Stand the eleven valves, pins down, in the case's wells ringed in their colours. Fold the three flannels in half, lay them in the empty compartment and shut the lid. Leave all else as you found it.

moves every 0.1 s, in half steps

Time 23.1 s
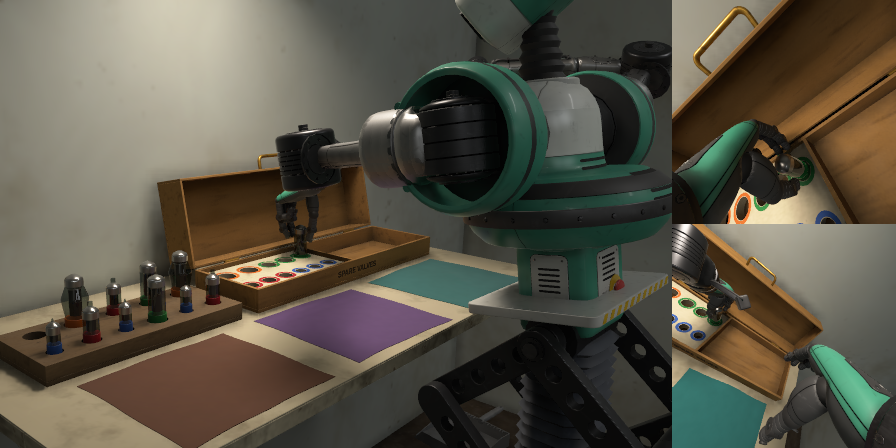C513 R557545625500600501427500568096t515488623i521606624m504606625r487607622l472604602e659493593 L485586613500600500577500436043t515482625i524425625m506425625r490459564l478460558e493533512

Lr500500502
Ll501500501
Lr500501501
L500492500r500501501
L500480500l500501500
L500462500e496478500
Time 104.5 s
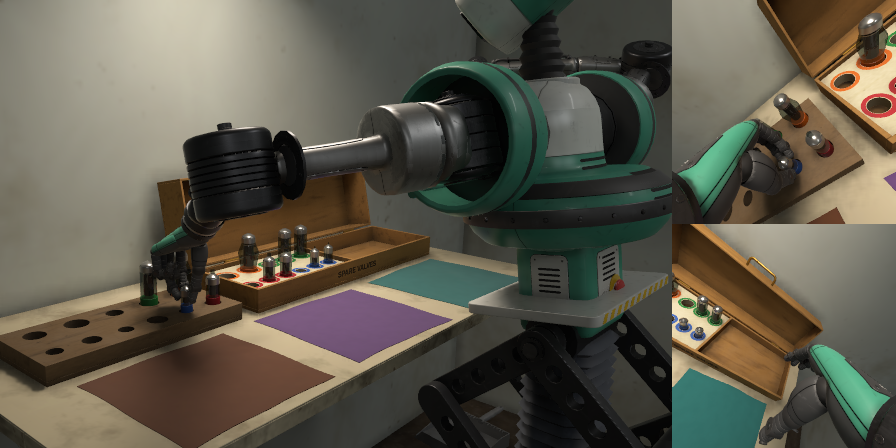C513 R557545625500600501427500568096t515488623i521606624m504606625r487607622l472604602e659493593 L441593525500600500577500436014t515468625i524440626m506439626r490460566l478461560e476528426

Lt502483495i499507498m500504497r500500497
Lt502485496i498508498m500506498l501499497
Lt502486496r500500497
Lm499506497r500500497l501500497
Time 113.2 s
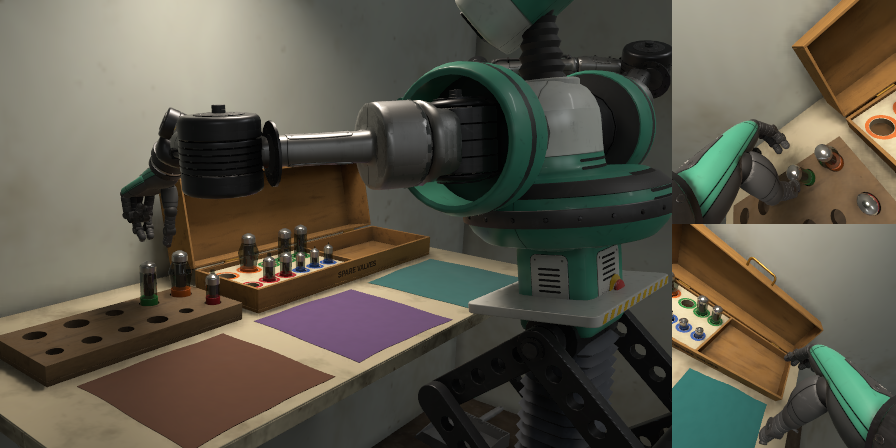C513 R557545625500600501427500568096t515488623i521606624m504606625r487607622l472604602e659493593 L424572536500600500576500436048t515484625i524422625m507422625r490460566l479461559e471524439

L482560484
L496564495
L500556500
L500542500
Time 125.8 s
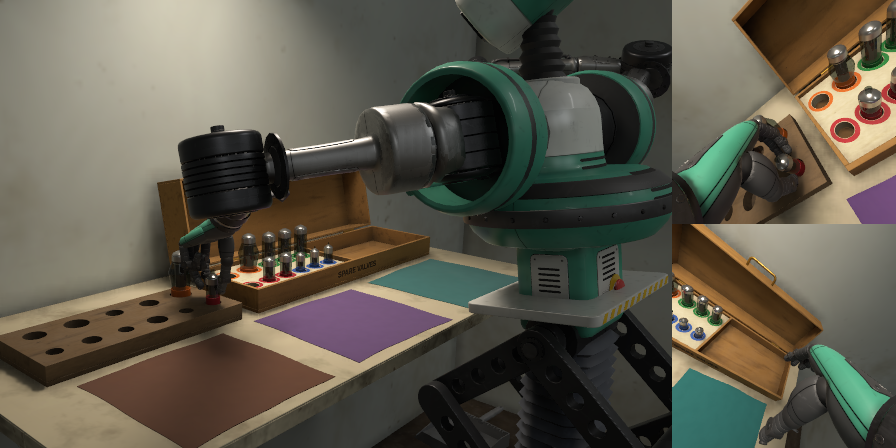C513 R557545625500600501427500568096t515488623i521606624m504606625r487607622l472604602e659492593 L450592536500600500576500435030t515476624i524432626m506432625r490460566l478461559e472529435

Lt500496500i500506500m501505500
Lt500496500i500507500m501505500
Lt500496500i500506500m500505500
Lt500495500i499507500m500506500
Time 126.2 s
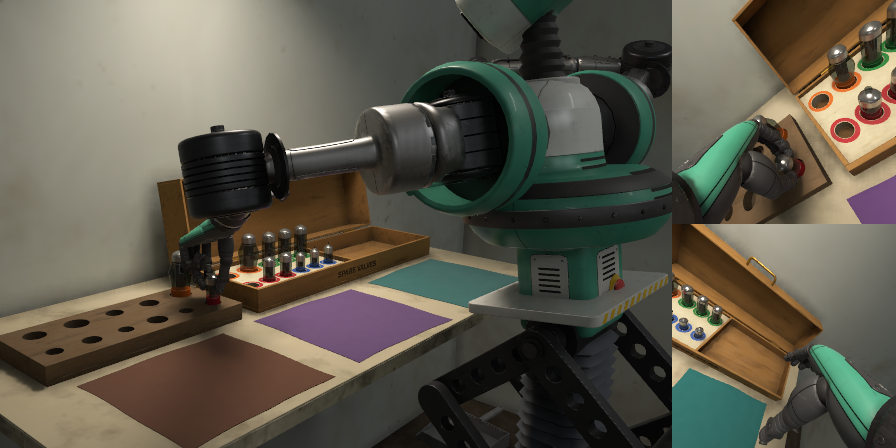C513 R557545625500600501427500568096t515488623i521606624m504606625r487607622l472604602e659492593 L450592536500600500576500435020t515473625i524439626m506438626r490460566l478461559e472529435

Lt499500500i499501499m500506500
Lt500496499i499504499m500501499
Lt501490497i499506498m500502498r500500499l501500499
Lt501486496i499507498m499503497r500500497l501500497
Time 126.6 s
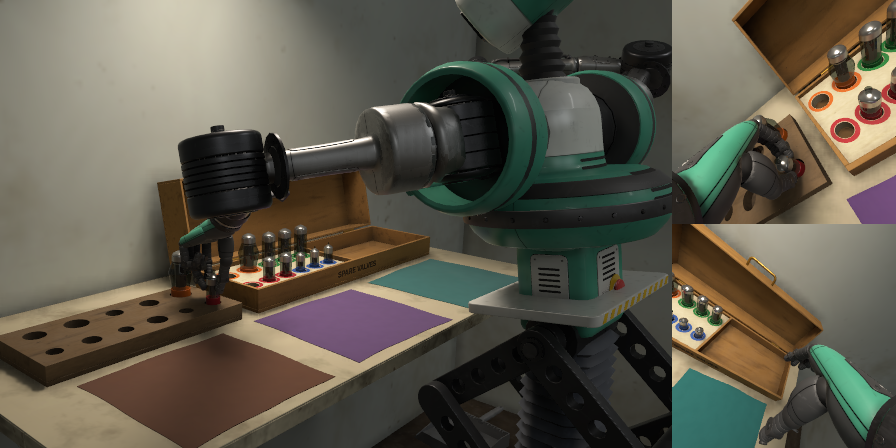C513 R557545625500600501427500568096t515488623i521606624m504606625r487607622l472604602e659492593 L450592536500600500576500435018t515472624i524440626m507439625r490460565l479461559e472529435

Lt501488497
Lm500505498r500500497
Lr500500497l501500498
Li499507498l501499498
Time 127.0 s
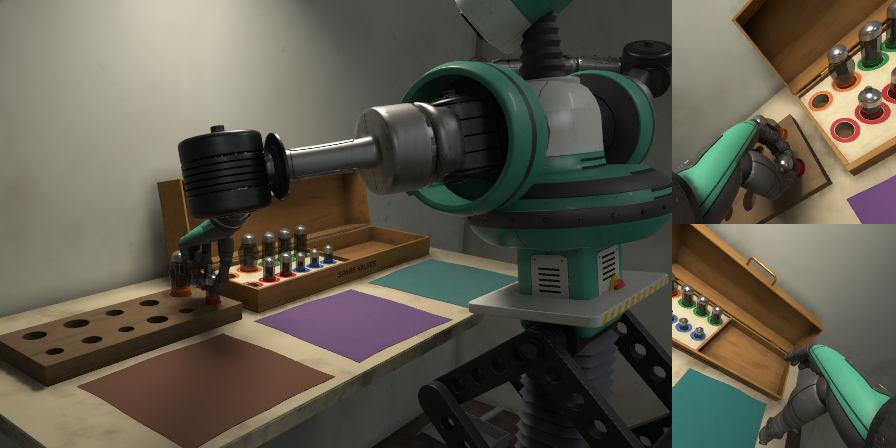C513 R557545625500600501427500568096t515488623i521606624m504606625r487607622l472604602e659492593 L450592536500600500576500435018t515472624i524440626m507439625r490460561l479460555e472529435

Lt502488497r500500497l500499498
Ll500500498
L501492502t502487497i498508497r500499497l500500498
L501482502l500499498
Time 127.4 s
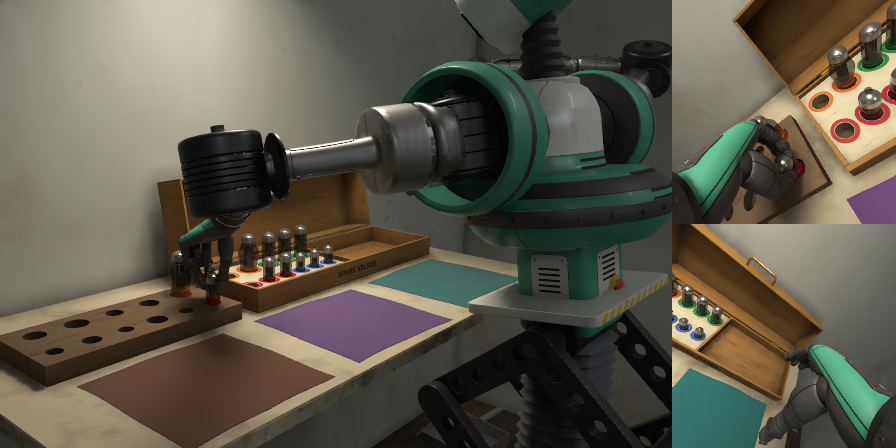C513 R557545625500600501427500568096t515488623i521606624m504606625r487607622l472604602e659492593 L450591536500600500576500435017t515472624i524440626m507439625r490459558l479460553e472529435

L500470500
L499462498t502486496m499506498r499499498l500499499
L501450502l500499499
L502434506r500499499
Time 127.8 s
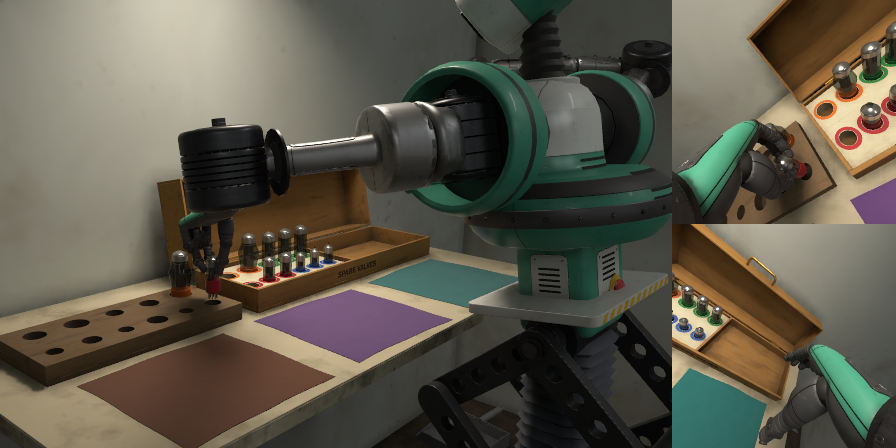C513 R557545625500600501427500568096t515488623i521606624m504606625r487607622l472604602e659492593 L450582537500600500576500435017t515472624i524440626m506439625r490458556l478458551e472527435

L517436525t502486496r500498499e491480521
L538456554t502485496i498509497e483486553
L552478576
L556494583
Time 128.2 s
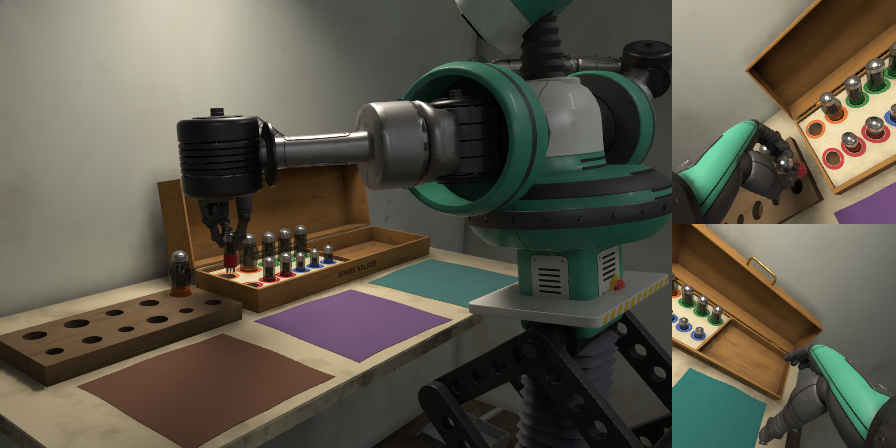C513 R557545625500600501427500568096t515488623i521606624m504606625r487607622l472604602e659493593 L458574548500600500576500435017t515471624i524440626m506439625r490457556l478458551e470525444

L547508571
L535530546
L518540523
L508536508
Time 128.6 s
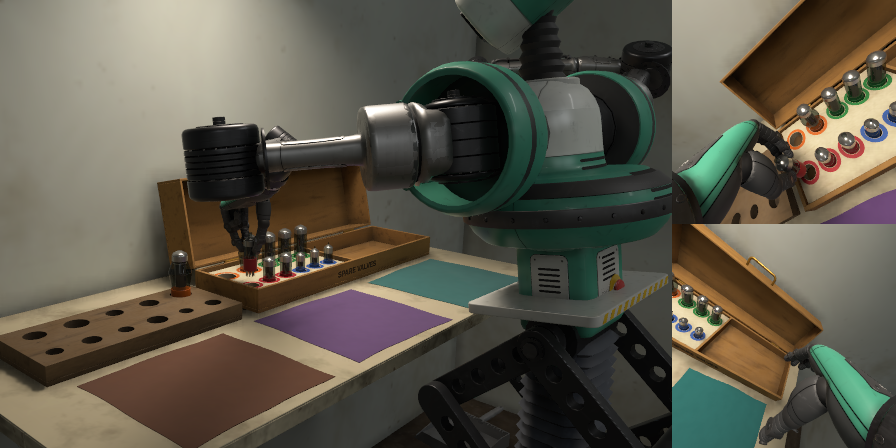C513 R557545625500600501427500568096t515488623i521606624m504606625r487607622l472604602e659493593 L464579557500600500576500435017t515471624i524440626m506439625r490457556l478458551e468528456

L501522502
hold
hold
hold
L502506499
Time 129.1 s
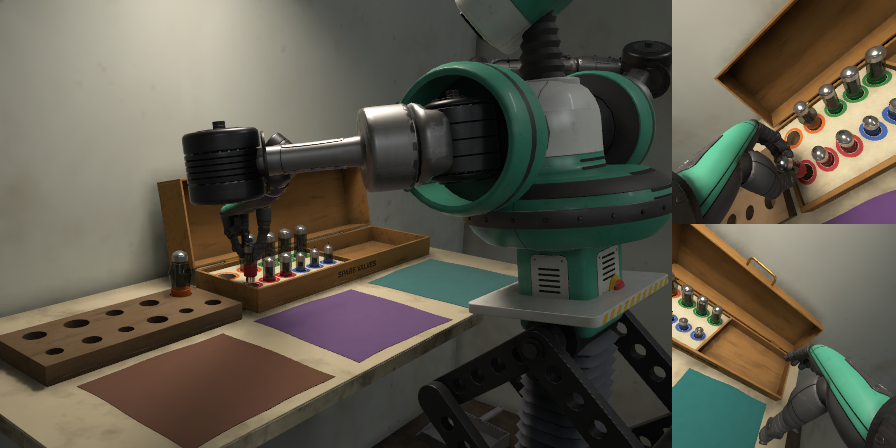C513 R557545625500600501427500568096t515488623i521606624m504606625r487607622l472604602e659493593 L464582557500600500576500435017t515471624i524440626m506439625r490457556l478458551e469529456

L504512500
L504516500
L503514501
L500516500e500498504
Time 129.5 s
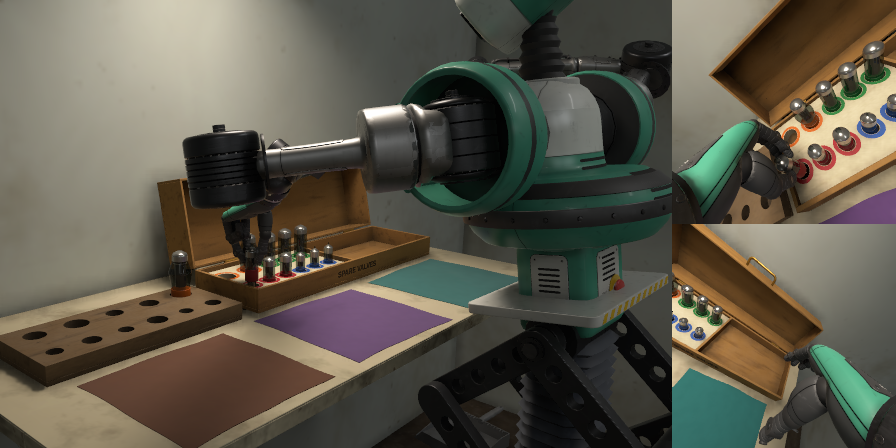C513 R557545625500600501427500568096t515488623i521606624m504606625r487607622l472604602e659493593 L465585557500600500576500435017t515471624i524440626m506439625r490457556l478458551e469530456

L500516500
L500514500
L502514499
L499514498
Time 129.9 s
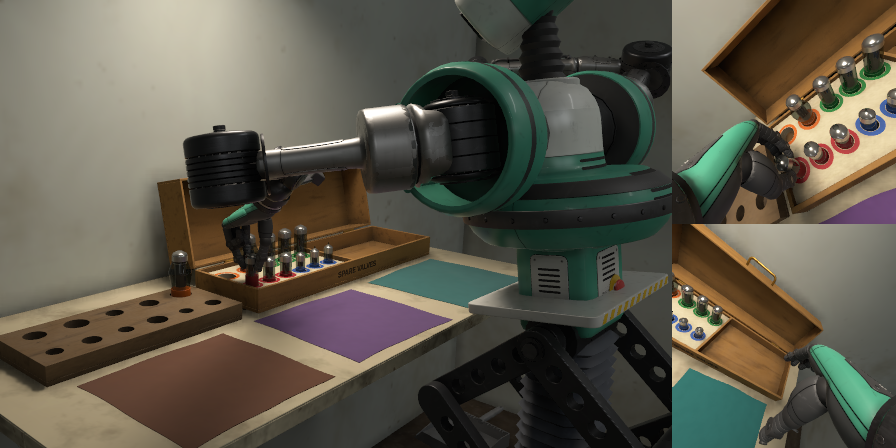C513 R557545625500600501427500568096t515488623i521606624m504606625r487607622l472604602e659493593 L465588557500600500576500435017t515471624i524440626m506439625r490457556l478458551e469531457

L499514498
L500514500
L502512499
hold
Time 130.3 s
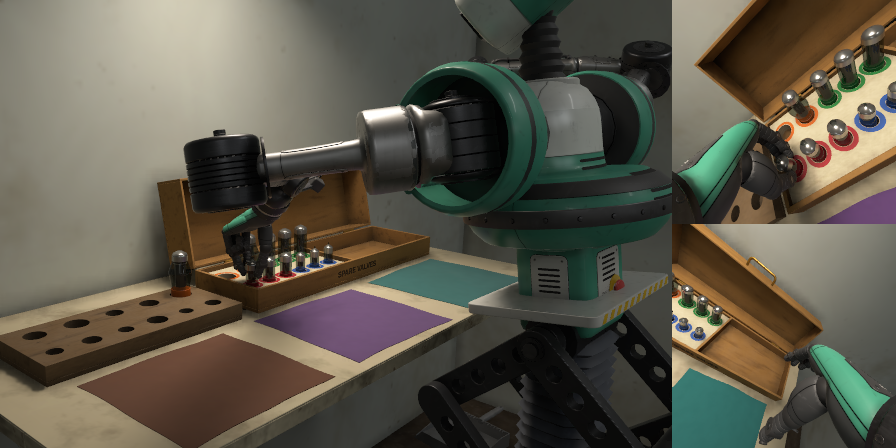C513 R557545625500600501427500568096t515488623i521606624m504606625r487607622l472604602e659493593 L465591557500600500576500435017t515471624i524440626m506439625r490457556l478458551e469532457

hold
L500500500
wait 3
Lt501492498i499505499m500503499
Lt500499500i500501500m500501500
Lt500501500i500499500m500499500
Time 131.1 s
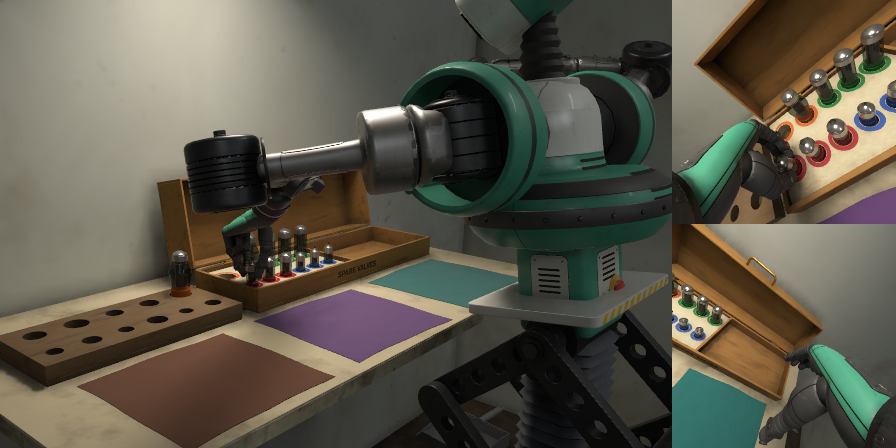C513 R557545625500600501427500568096t515488623i521606624m504606625r487607622l472604602e659493593 L465591557500600500576500435018t515472624i524440626m506439625r490457556l478458551e469532457

Lt500501500i500498500m500498500
Lt500502500i500498500m500497500
Lt500502500i500497500m500497500
Lt500508500i500489500m500491500r500502504l501502502
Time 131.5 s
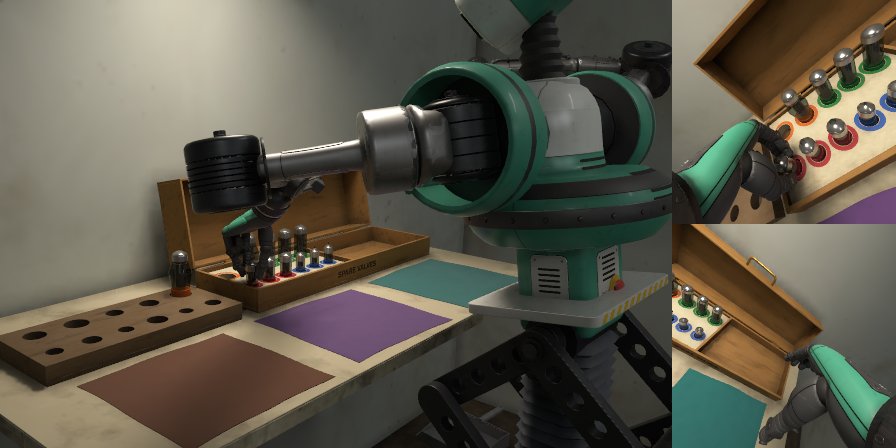C513 R557545625500600501427500568096t515488623i521606624m504606625r487607622l472604602e659493593 L465592557500600500576500435023t514475625i524437626m506436625r490457556l478458551e469532457

Lt501508500i500488499m500489500l500501503
Lt501505500r500502507l501502506
Lr500500504l500501504
Lr500500504
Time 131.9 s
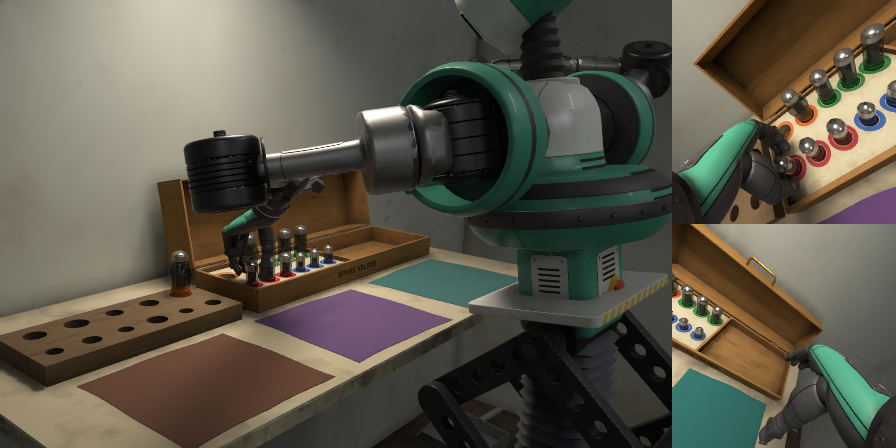C513 R557545625500600501427500568096t515488623i521606624m504606625r487607622l472604602e659493593 L465592557500600500576500435041t515481624i524425625m506425625r490459562l479460556e469532457

Ll500500502
Lr500500502
Lr500500502
Ll500500501
Lr500501501
hold
L500492500t500505500i500494500m500494500
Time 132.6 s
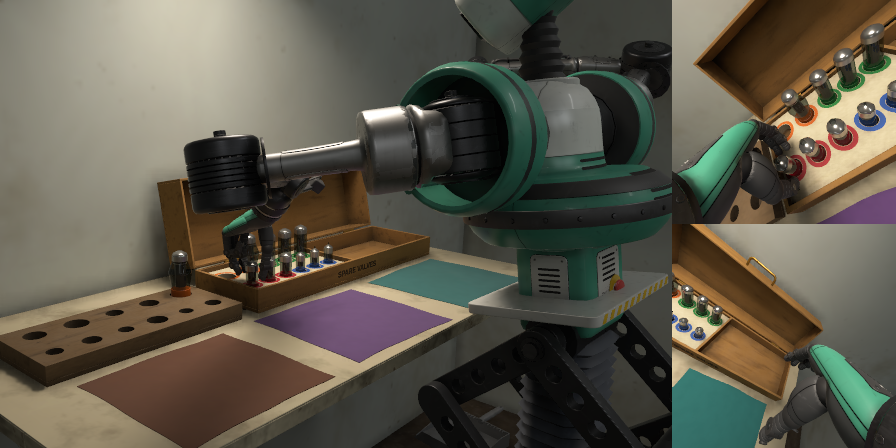C513 R557545625500600501427500568096t515488623i521606624m504606625r487607622l472604602e659493593 L465592557500600500576500435042t515481625i524425625m506425625r490460566l478460559e469532457

L500476500t500510500i500490500m500490500
L500454500
L500432500
L493418499
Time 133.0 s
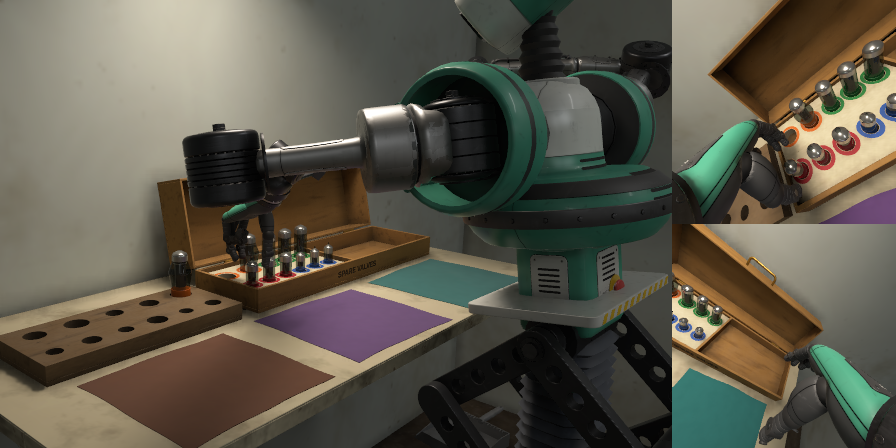C513 R557545625500600501427500568096t515488623i521606624m504606625r487607622l472604602e659493593 L465585557500600500576500435060t515490625i524416625m506416625r490460566l478460559e469529456

L483414496e498464494
L458432487
L425462475
L399488467
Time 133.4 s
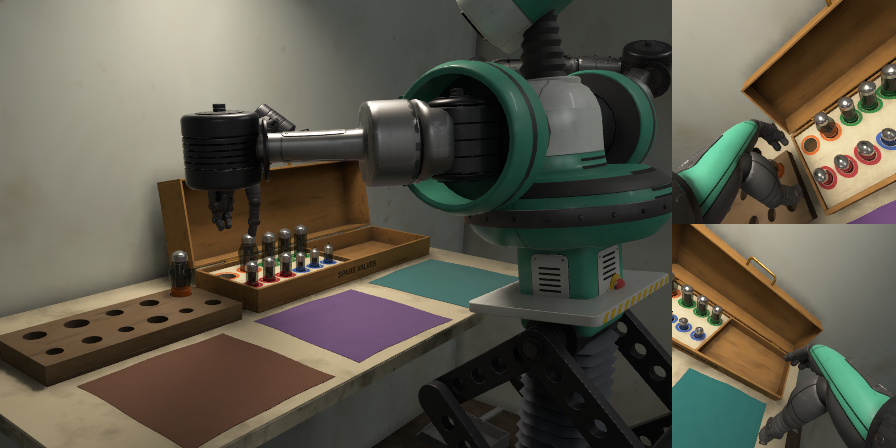C513 R557545625500600500427500568096t515488623i521606624m504606625r487607622l472604602e659492593 L456569555500600500576500435061t515491625i524415625m506415625r490460566l478460559e468524453

L392498465500498500500
L403510469
L420528475
L447546483e501508493
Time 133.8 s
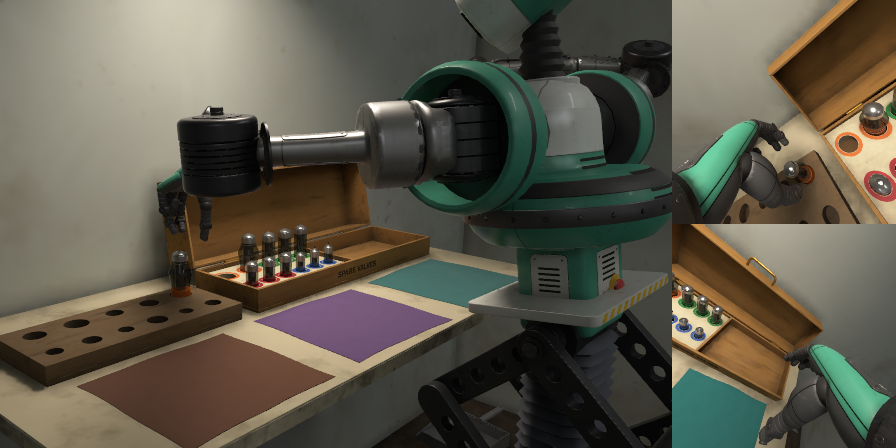C513 R557545625500600501427500568096t515488623i521606624m504606625r487607622l472604602e659492593 L436571549500600500577500436061t515491625i524415625m506415625r490460566l478460559e469525448

L474562489e501512497
L494566496
L502562499
L502548499
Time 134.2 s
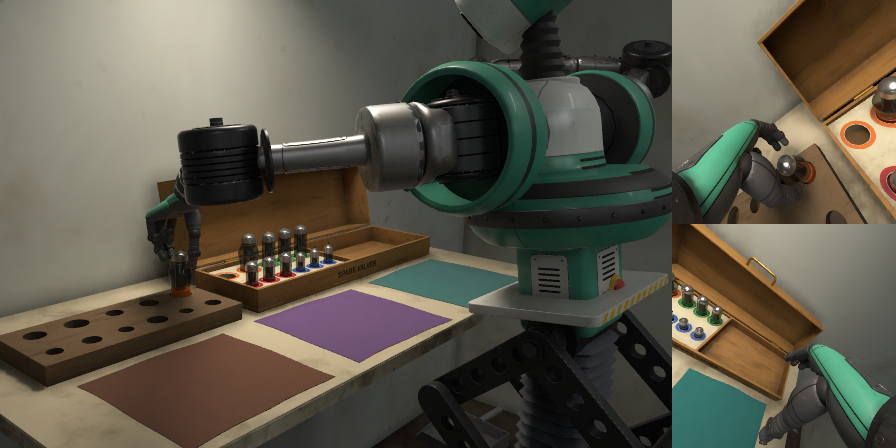C513 R557545625500600501427500568096t515488623i521606624m504606625r487607622l472604602e659492593 L433584548500600500577500436061t515491625i524415625m506415625r490460566l478460559e469528448

L500536500
L500522500
hold
hold
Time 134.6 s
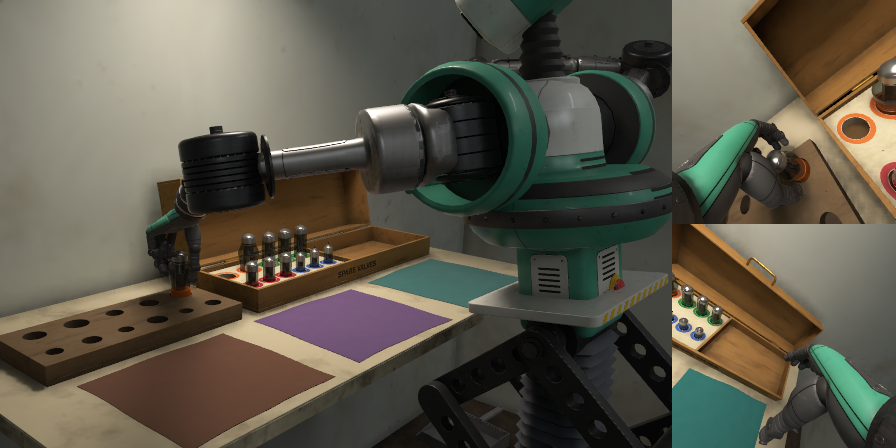C513 R557545625500600501427500568096t515488623i521606624m504606625r487607622l472604602e659492593 L432590548500600500577500436061t515491625i524415625m506415625r490460566l478460559e469530448

hold
L502500499t500494500i500505500m500505500
hold
Li500505500m500505500
Lt500496500i500505500m500505500
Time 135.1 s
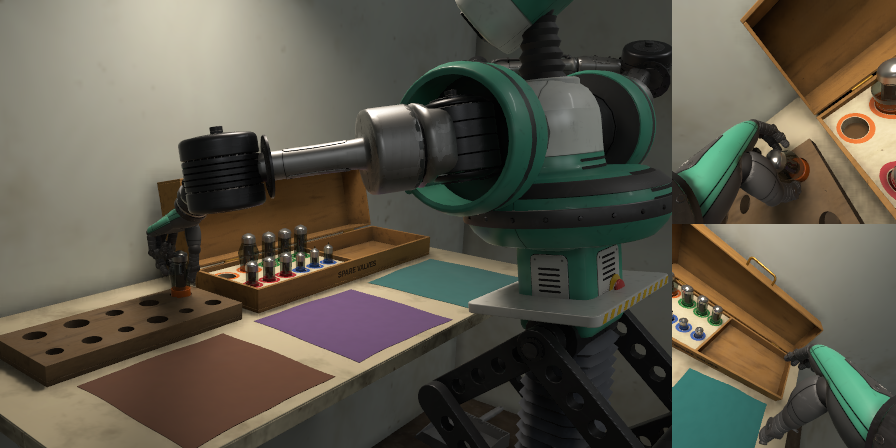C513 R557545625500600501427500568096t515488623i521606624m504606625r487607622l472604602e659492593 L433590547500600500577500436051t515486625i524420625m506420625r490460566l478460559e469530448

Lt500496500i500505500m500505500
Lt500496500i500505500m500505500
Lt500496500i500505500m500505500
Lt500496500i500504500m500505500
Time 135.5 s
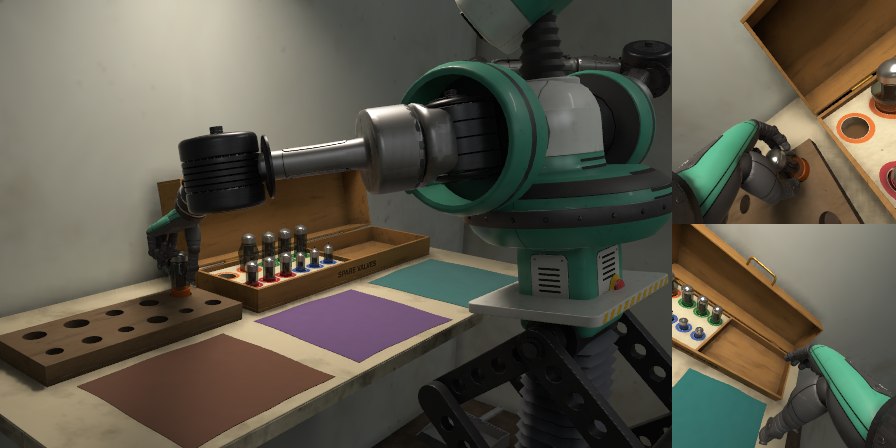C513 R557545625500600501427500568096t515488623i521606624m504606625r487607622l472604602e659492593 L433590547500600500577500436041t515482625i524426625m506426625r490460566l478460559e469530448

Lt500496500i500504500m500505500
Lt499500500i500502500m500501500
Lt500494499m500502499
Lt501488498i499504499m500505498r500500497l501500498
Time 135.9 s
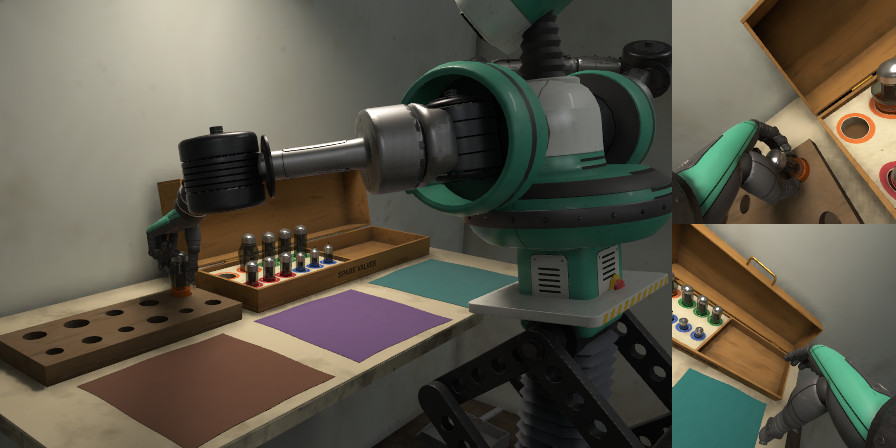C513 R557545625500600501427500568096t515488623i521606624m504606625r487607622l472604602e659492593 L433590547500600500577500436038t515481625i524428625m506428626r490460566l478460559e469530448

Lt501484497i499506499m500507498
Lm500507498r500500497l501499497
Lt501485497i499508499m500509498r500500497
Lr500500497l500500498
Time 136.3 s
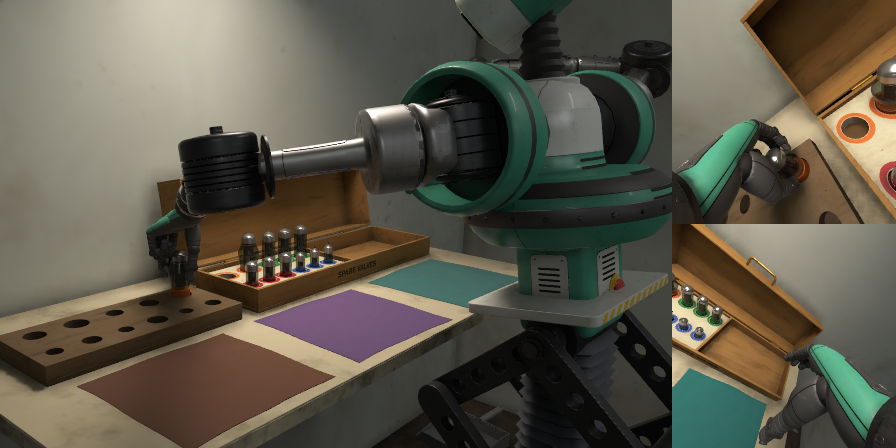C513 R557545625500600501427500568096t515488623i521606624m504606625r487607622l472604602e659492593 L433590547500600500577500436036t515479624i524429625m506429625r490460563l479460556e469530448

Lr500500497l500500498
hold
Li499507498m500508497r500499497l500499498
hold
hold
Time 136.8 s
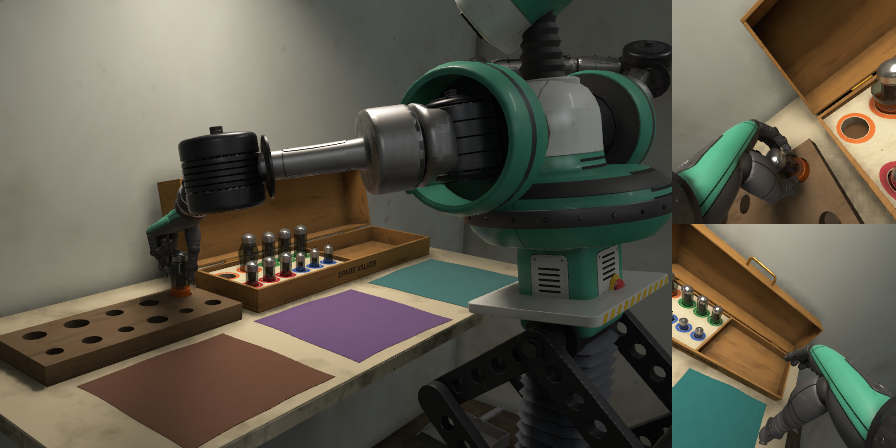C513 R557545625500600501427500568096t515488623i521606624m504606625r487607622l472604602e659492593 L433590547500600500577500436036t515480624i524429625m506429625r490459558l478459553e469530448

Lr500499498l500499498
hold
hold
Lr499498499
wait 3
L500486500
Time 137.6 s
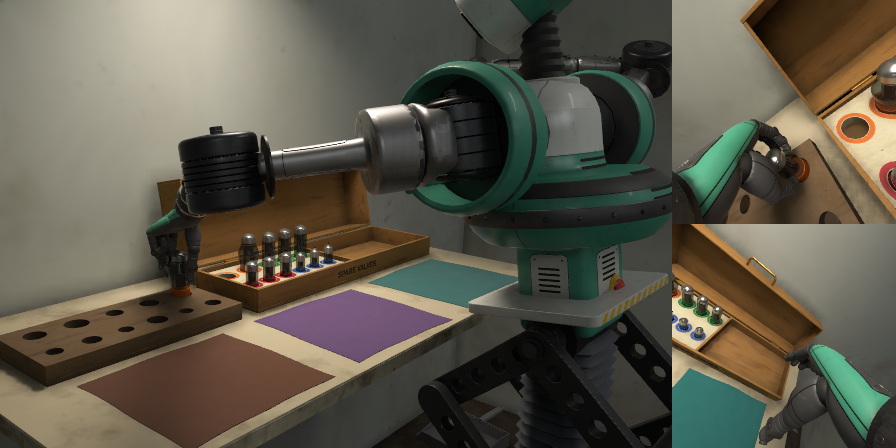C513 R557545625500600501427500568096t515488623i521606624m504606625r487607622l472604602e659492593 L433590547500600500577500436036t515480624i524429625m506429625r490457556l478458551e469530448

L500472500
L499460498
L500452500
L505438507
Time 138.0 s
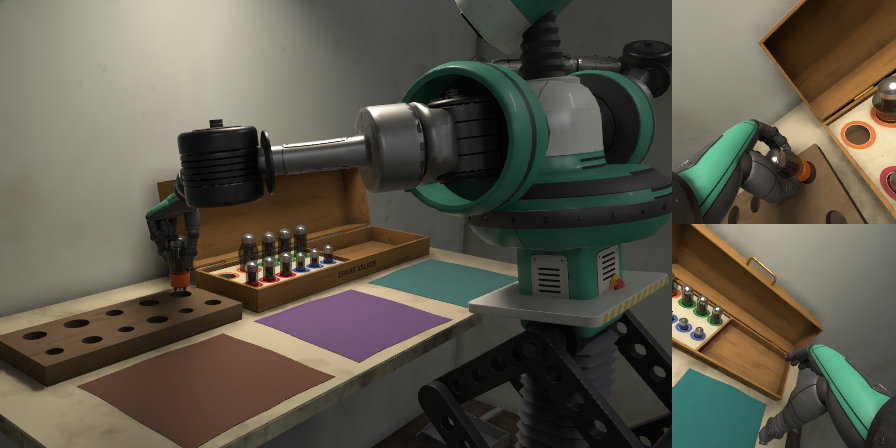C513 R557545625500600501427500568096t515488623i521606624m504606625r487607622l472604602e659492593 L433581548500600500577500436036t515480624i524429625m506429625r490457556l478458551e469528448

L515430520e495474515
L535446548e493478540
L553472573e493490566
L562494587e497502580
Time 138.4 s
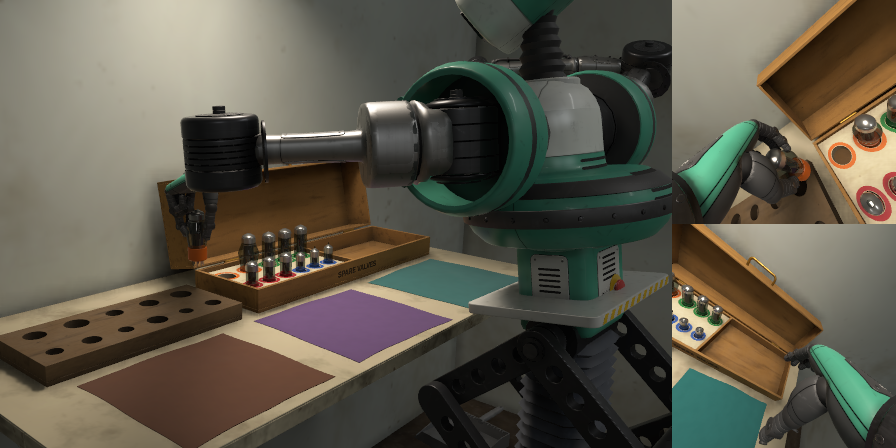C513 R557545625500600501427500568096t515488623i521606624m504606625r487607622l472604602e659492593 L441572558500600500577500436036t515480624i524429625m506429625r490457556l478458551e468524455

L560502585e501504580
L547520565
L530534541
L514538518
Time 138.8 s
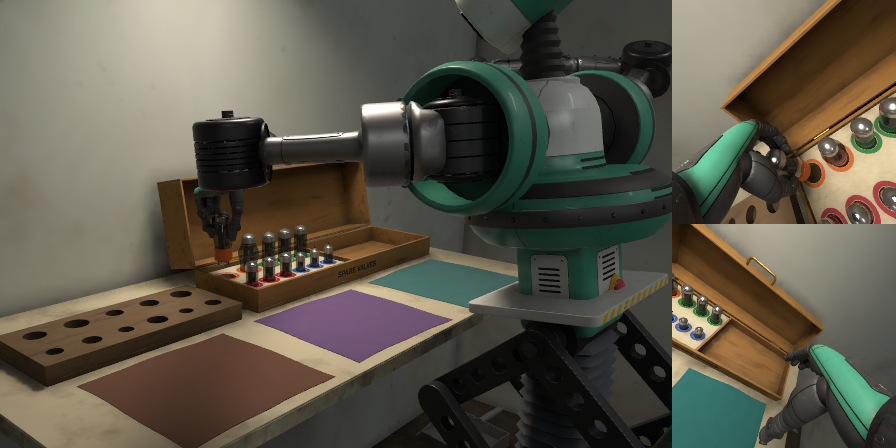C513 R557545625500600501427500568096t515488623i521606624m504606625r487607622l472604602e659492593 L450577571500600500577500436036t515480624i524429625m506429625r490457556l478458551e469526468

L504530505
L499516498
hold
hold
hold
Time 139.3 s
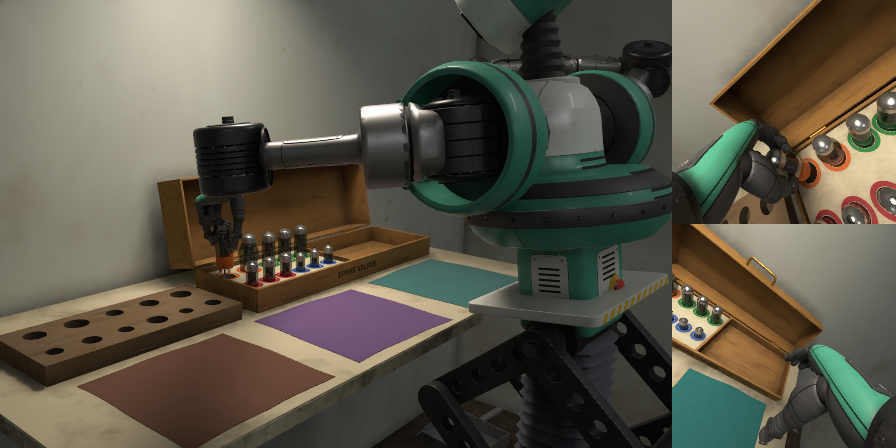C513 R557545625500600501427500568096t515488623i521606624m504606625r487607622l472604602e659492593 L450580571500600500577500436036t515480624i524429625m506429625r490457556l478458551e469528469

L502506499501500502500
L504514498
L504518498501502502500
L502514499
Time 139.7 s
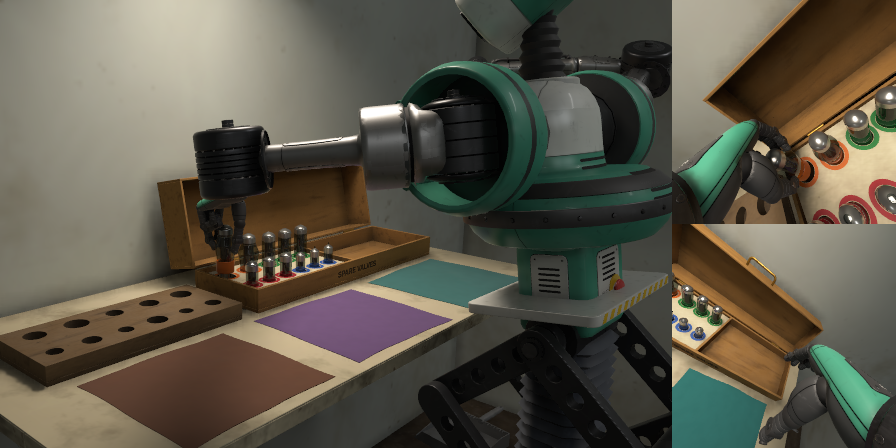C513 R557545625500600501427500568096t515488623i521606624m504606625r487607622l472604602e659492593 L450583571499600501576501435036t515480624i524429625m506429625r490457556l478458551e469529468

L502514499
L500514500
L500514500
L500512500
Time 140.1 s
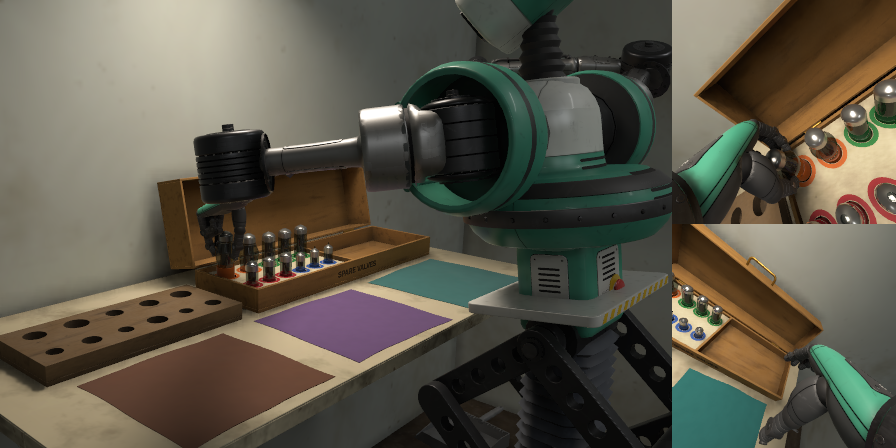C513 R557545625500600501427500568096t515488623i521606624m504606625r487607622l472604602e659492593 L450586571499600501576501435036t515480624i524429625m506429625r490457556l478458551e469531468

L500514500
L500514500
L502512499
L502510499
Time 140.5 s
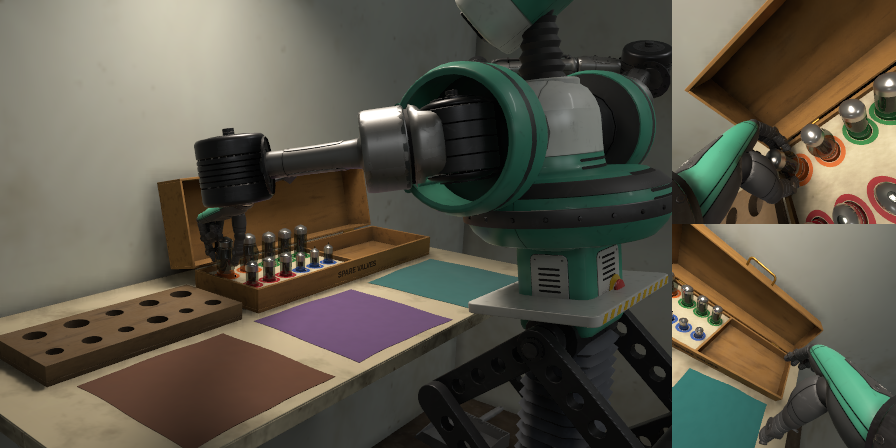C513 R557545625500600501427500568096t515488623i521606624m504606625r487607622l472604602e659492593 L450589571499600501576501435036t515480624i524429625m506429625r490457556l478458551e470532469

L502506499
L500502500
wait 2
Lt500488498i500505499m500506498
Lt500496500i500502500m500502500
Lt500501500i500499500m500499500
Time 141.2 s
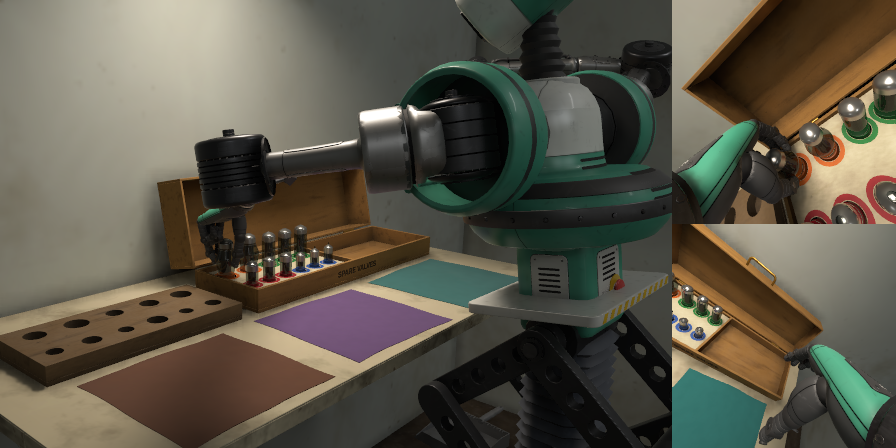C513 R557545625500600501427500568096t515488623i521606624m504606625r487607622l472604602e659492593 L450589571499600501576501435037t515481625i524429625m506429626r490457556l478458551e470532469

Lt500501500m500499500
Lt500501500i500498500m500498500
Lt500502500i500497500m500498500
Lt500505500i500494500m500494500r500501501l500501501
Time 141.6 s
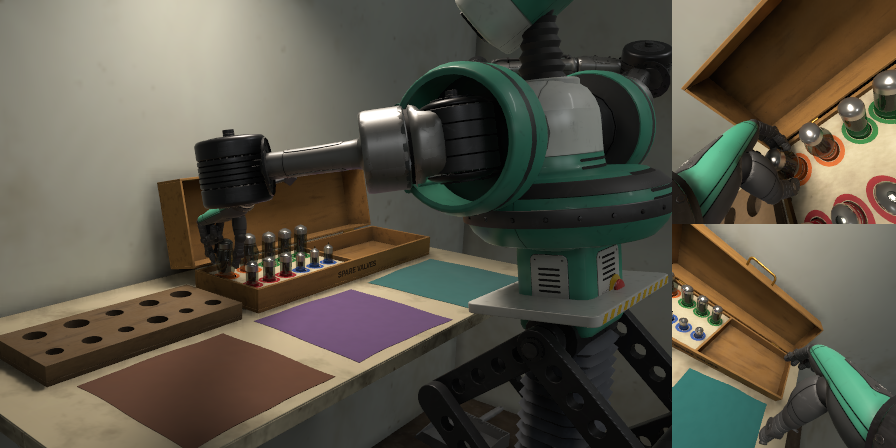C513 R557545625500600501427500568096t515488623i521606624m504606625r487607622l472604602e659492593 L450590571499600501576501435042t515483625i524426625m506426626r490457556l478458551e470532469

Lt500506500i500493500m500492500r500501502l500500503
Lt500504500m500494500r500502506l500501504
Lr500501504l501502506
Lr500501506
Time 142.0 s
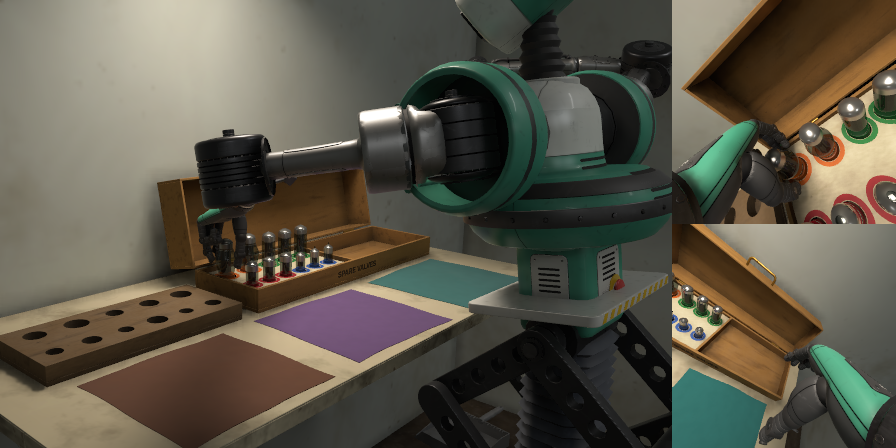C513 R557545625500600501427500568096t515488623i521606624m504606625r487607622l472604602e659492593 L450590571499600501576501435053t515487625i524420625m506419626r490459561l478460556e470532469

Lr500501505l500500502
Lr500501503l500500502
Lr500500502
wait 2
L500488500l501501501
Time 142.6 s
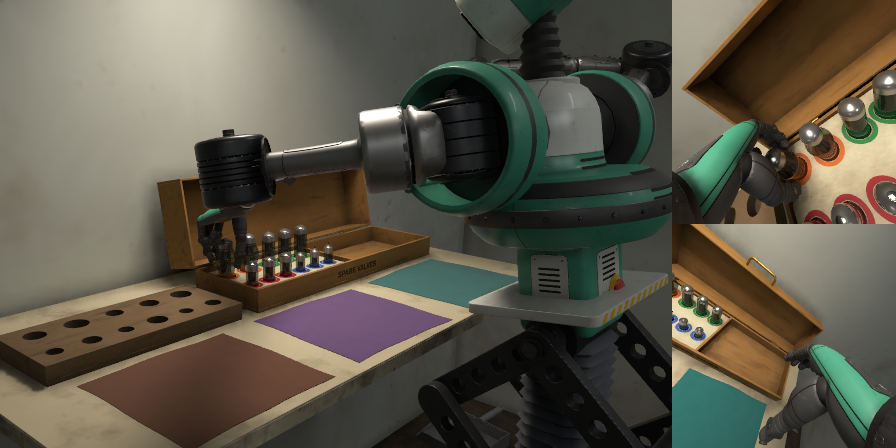C513 R557545625500600501427500568096t515488623i521606624m504606625r487607622l472604602e659492593 L450589571499600501576501435054t515488625i524420625m506419626r490460566l478460559e470532469

L500474500e497484499
L500454500e496474502
L500440500499498498500
L501428497
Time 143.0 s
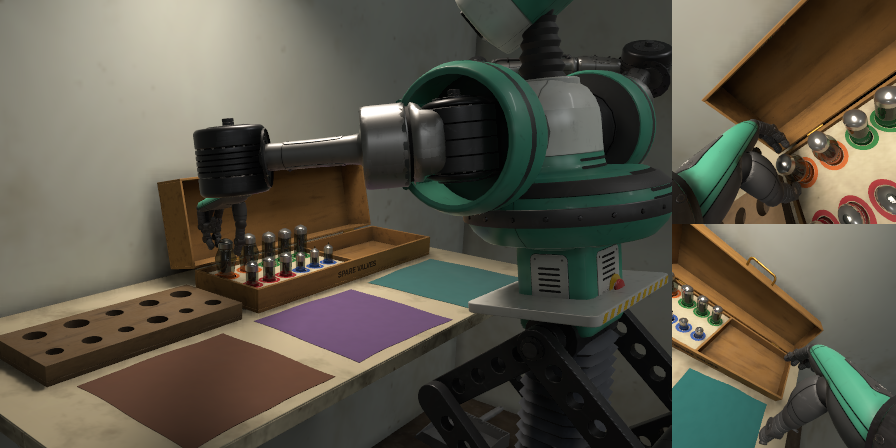C513 R557545625500600501427500568096t515488623i521606624m504606625r487607622l472604602e659492593 L450581571499600501577501436054t515488625i524420625m506419626r490460566l479461560e469528469

L508426492499500498500
L531442476499506498500
L555462460501510497500
L568486445501512497500e497492441
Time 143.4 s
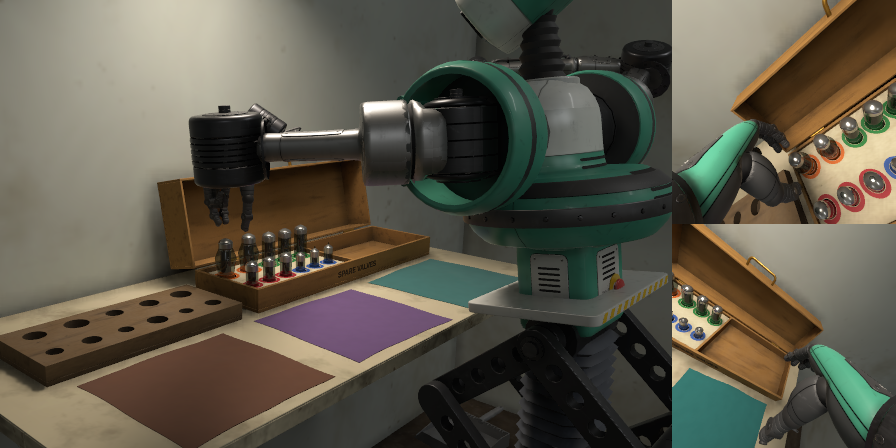C513 R557545625500600500427500568096t515488623i521606624m504606625r487607622l472604602e659492593 L456569566500600501574500433054t515488625i524420625m506419626r490460566l479461560e468524463

L575500440501514497500e500494437
L578508439501514497500e502500438
L580508438502514495500e506502441
L578510439500512496500e507502445
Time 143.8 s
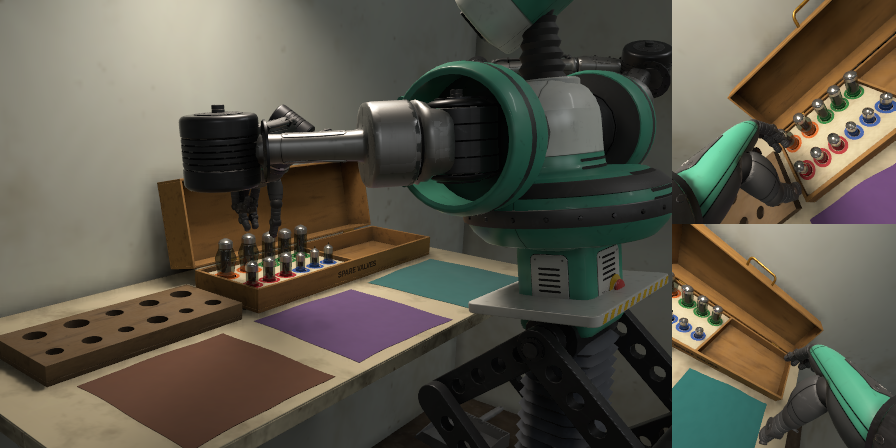C513 R557545625500600500427500568096t515488623i521606624m504606625r487607622l472604602e659493593 L472570553501600502568501426054t515488625i524420625m506419626r490460566l479461560e469524450

L575508442500512496500
L565506449501512497500
L552506459501510497500
L536504472501506497500
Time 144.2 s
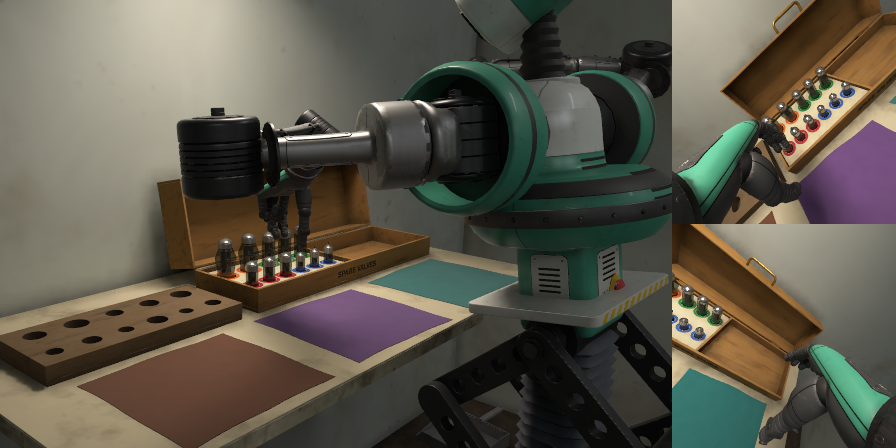C513 R557545625500600500427500568096t515488623i521606624m504606625r487607622l472604602e659492593 L485571543503600503562501421054t515488625i524420625m506419626r490460566l479461560e470524440

L523504484499504498500
L512502493499502498500
L503500497
hold
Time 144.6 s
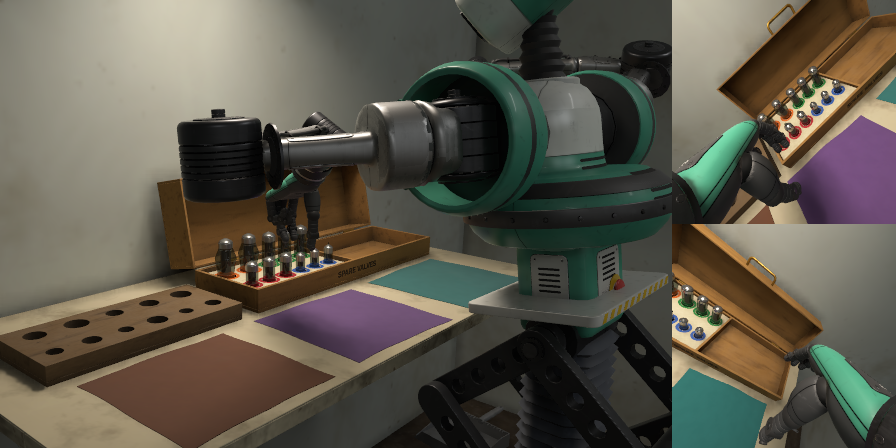C513 R557545625500600500427500568096t515488623i521606624m504606625r487607622l472604602e659492593 L489572540504600503560500420054t515488625i524420625m506419626r490460566l479461560e471525438

hold
B499500500
B492504500
B480511500
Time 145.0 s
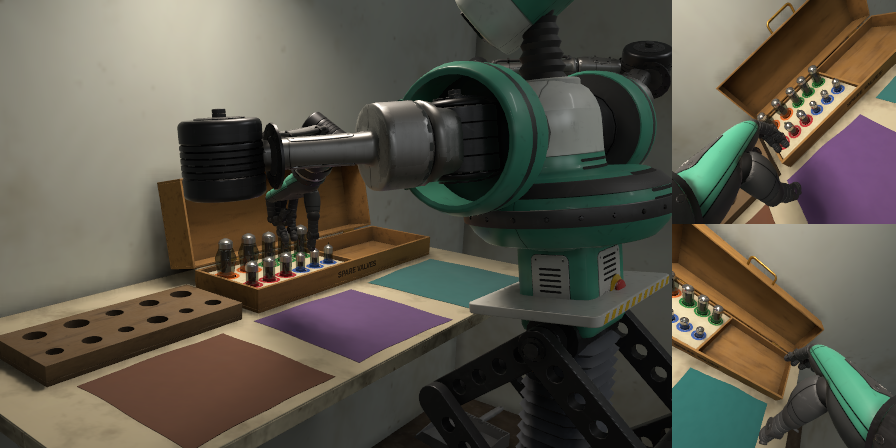C513 R557546624500600500427500568096t515488623i521606624m504606625r487607622l472604602e659492592 L489572539504600502560499420054t515488625i524420625m506419626r490460566l479461560e471525437

B468517501
B461520501
B462520501
B470516500
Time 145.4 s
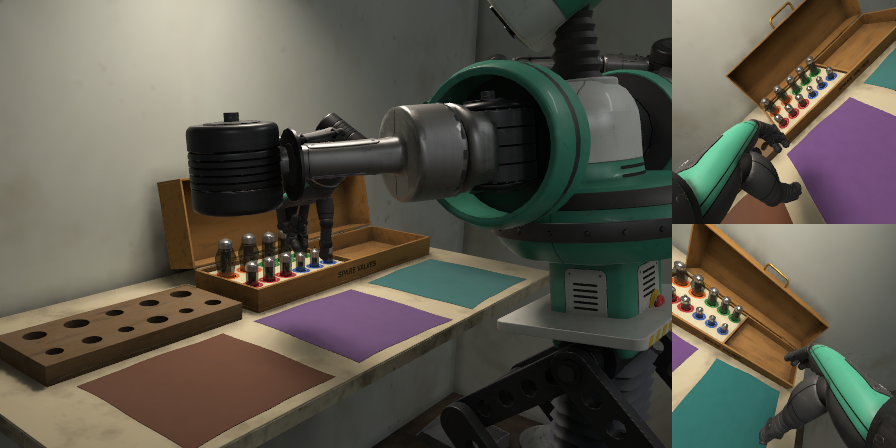C513 R564544605500600501427499568096t515488623i521606624m504606625r487607622l472604602e665492576 L495571520504600504560501420054t515488625i524420625m506419626r490460566l479461560e477525421

B484508500
hold
hold
hold
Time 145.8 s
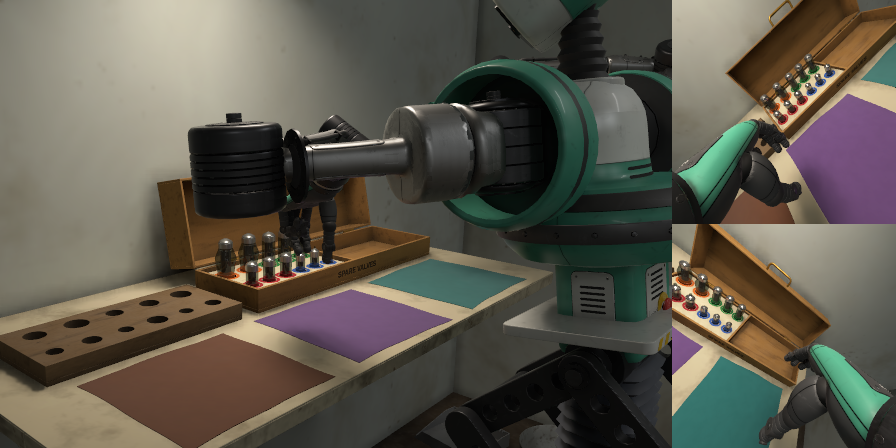C513 R564545605500600500427500568096t515488623i521606624m504606625r487607622l472604602e666492572 L496572520504600503560500420054t515488625i524420625m506419626r490460566l479461560e479525417

hold
hold
hold
hold
